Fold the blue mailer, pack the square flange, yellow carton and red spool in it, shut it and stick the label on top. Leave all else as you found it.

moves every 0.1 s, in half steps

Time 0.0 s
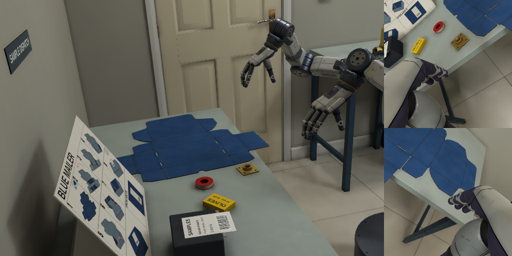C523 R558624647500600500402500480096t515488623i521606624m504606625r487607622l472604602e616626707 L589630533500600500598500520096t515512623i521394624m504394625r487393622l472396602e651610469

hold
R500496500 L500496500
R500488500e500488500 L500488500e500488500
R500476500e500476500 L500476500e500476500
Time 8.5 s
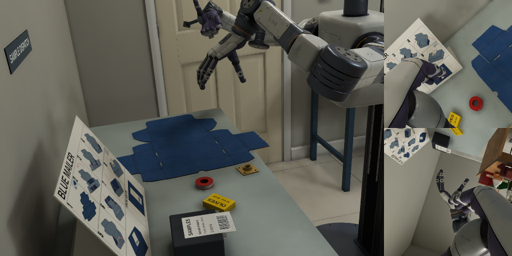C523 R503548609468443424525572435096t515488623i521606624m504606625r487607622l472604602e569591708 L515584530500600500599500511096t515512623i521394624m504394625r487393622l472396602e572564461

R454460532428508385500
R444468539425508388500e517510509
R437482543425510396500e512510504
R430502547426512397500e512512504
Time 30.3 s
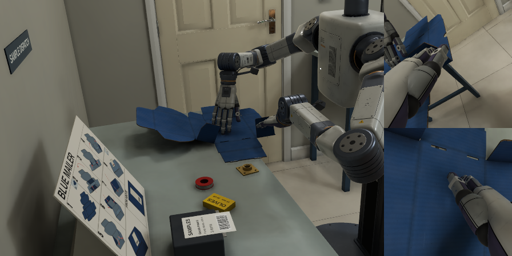C523 R529652629512593536466538414030t555604574i526643596m504655601r482645597l460622585e570612702 L563654571499599511524511404029t555396574i527357597m504348603r483358601l460377586e587614459

Rm501491509 L483492564457498507500m499498498
L486514558460498508500m499498498
L490532546468498510500
Rm501489511 L496528524483498506500m500499499
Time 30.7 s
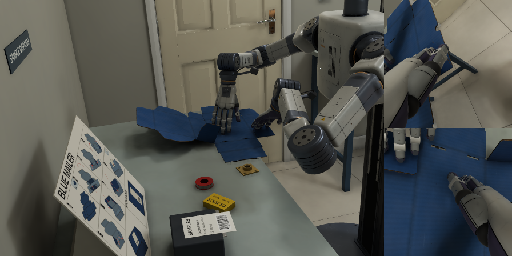C523 R528652629512593536466538414030t555604574i526643596m505655600r482645597l460622585e570612702 L561657581493599486526488404030t555396574i527357597m504345600r483358601l460377586e566619481

L498512508
Rm501488511
L498498497503502498500m500501501
Rm501489511 L495478484516502492500
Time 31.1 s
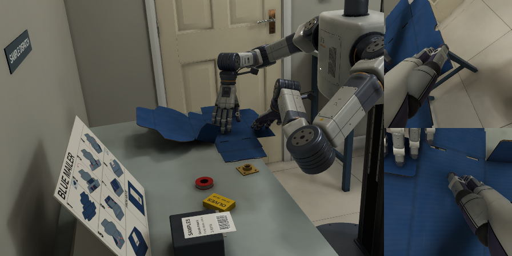C523 R528652629512593536466538414030t555604574i526643596m504654601r482645597l460622585e570612702 L561657580494599488525489404030t555396574i527357597m504345600r483358601l460377586e565620483

L494456466532502488500m500502502
Rm501489511 L492448449546496495500
Rm501488512 L490458433551492507500
Rm501488513 L498488415543496509500
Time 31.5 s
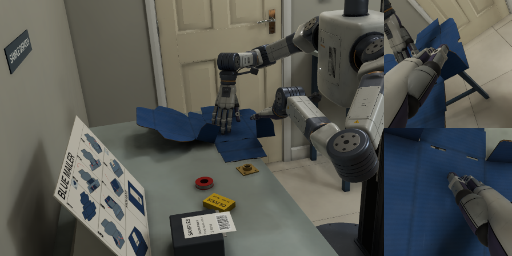C523 R528652629512593536466538414030t555604574i526643596m504654601r482645597l460622585e570612702 L559647570494598520527521406029t555396574i527357597m504347602r483358601l460377586e583614461

Rm501487513 L502514407530504507500
Rm501488512 L500518439515504505500
L496510479e522476482
L497502499500500500500e501492497
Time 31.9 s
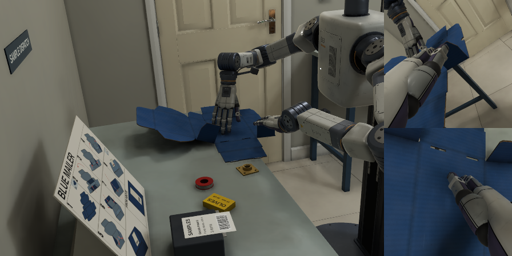C523 R528652629512593535466537414029t555604574i526643596m504653602r482645597l460622585e570612702 L559650559492595530525531408029t555396574i527357597m504347602r483358601l460377586e601605448

hold
hold
Lr500499498
Lt514509503i499502502m500501501
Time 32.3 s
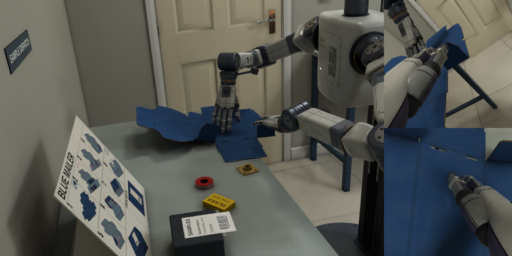C523 R528652629512593535466537414029t555604574i526643596m504653602r482645597l460622585e570612702 L560650559492595530525531408030t556396574i527357597m504347602r483358602l460377586e601605448

Lt529536517i497506505m500503502r501500499
L498502501t523570533i495509507m500514506r502504502l503499499
Lt489596538i495510507m500520505r504506502l506498498
Rm502488511 Lt443601520i497508505m500513502r504510502l508498498
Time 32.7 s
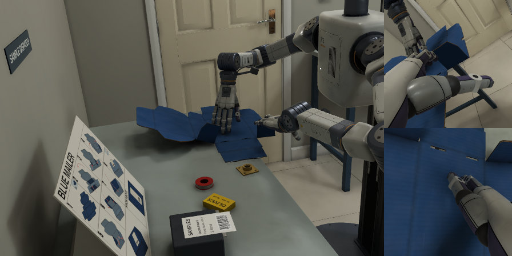C523 R528652629512593535466537414029t555604574i526643596m504653602r482645597l460622585e570612702 L559650559492595530525531408096t573479614i522367605m504365609r486365606l465376584e601605448

Lt437574501i499504503r503505499
Lt455538490m500503499r501502498
Lt481515491m500504500r500500499
Lm500503500
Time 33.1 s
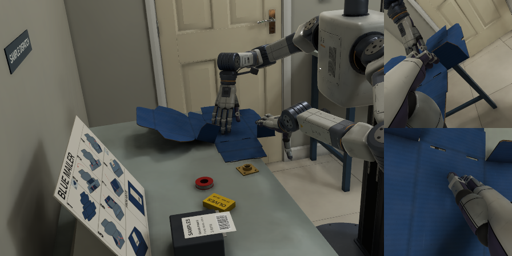C523 R528652629512593535466537414029t555604574i526643596m505653602r482645597l460622585e570612702 L559650559492595530525531408096t516535608i521370607m504369608r488369604l469375584e601605448

L495494508502500499500t498499501i500507506m500507506r500506505l502504505
L479464534511496503500t499489508i500513510m500512510r500512510l503509510
Rm501488512 L460436557523492507500t500488509i500513510m500512510r500512510
L446434549535484512500t500490507i500513509m500512509r500512509l502511510
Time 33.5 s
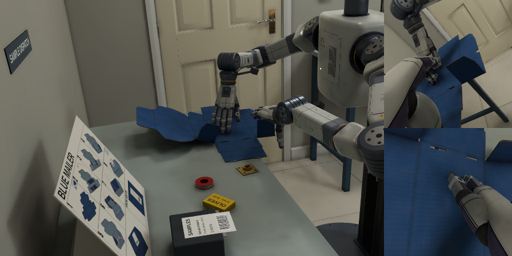C523 R528652629512593535466537414030t555604574i526643596m505653602r482645597l460622585e570612702 L554640568487591540527542414096t515525615i521382617m504381618r488381614l472384593e597607451

L443456518542474515500t500494504i500505504m500505504r500506504l500505504
Rm501488512 L457500460539466518500t500496502i500505503m500506503r500506503l500505504
L476542418531466516500t500497501l500503502
L485570444518478510500t500498501i500503501m500502500
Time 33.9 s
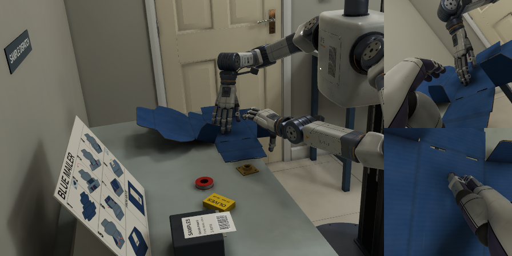C523 R529652629512593535466537414029t555604574i526643596m504653602r482645597l460622585e571612702 L545642559467575557538566435096t515519619i521388621m504388622r488388618l472390598e610609448

L480578498508490505500t500498500i500506502m500503501l500501501
L479554538507496503500t500505498i501500500m500500501
L485518549508498505500t500499501i500499500m500499500
L491478536505500504500t500488504i500503501m500501500
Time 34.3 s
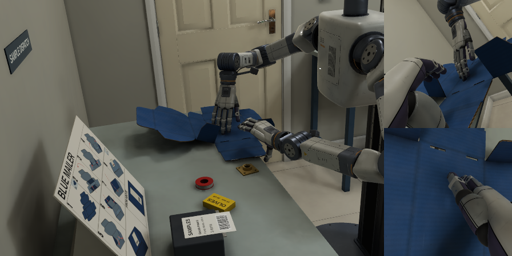C523 R528652629512593535466537414029t555604574i526643596m504653603r482645597l460622585e570612702 L542650567463571560538570440096t515521618i521390622m504388622r488388619l472391599e611622454

L494450520t501476506i499510503m500505500r500505503l500505503
L488428519t500497501i500498499m499500500r499500500l500500499
Rm504491509 L483418526496502498500m500498500r500499500l500499499
L478416541492504495500t500508498
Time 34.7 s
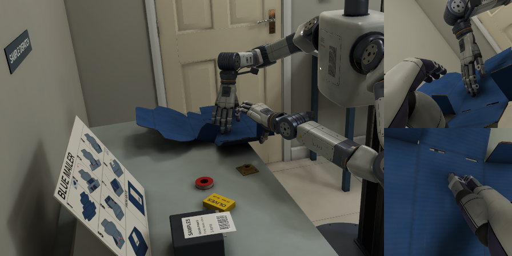C523 R528652629512593535466537414029t555604574i526643596m503652604r482645597l460622585e571612702 L540635571464573559538569438096t515516620i521390622m504389622r487389619l472391599e609626457

Rm504491509 L473416556490506495500t500505499
Rm504491509 L471432569489506493500t500502500
L468448578486504492500
Rm504492508 L467464585486504492500
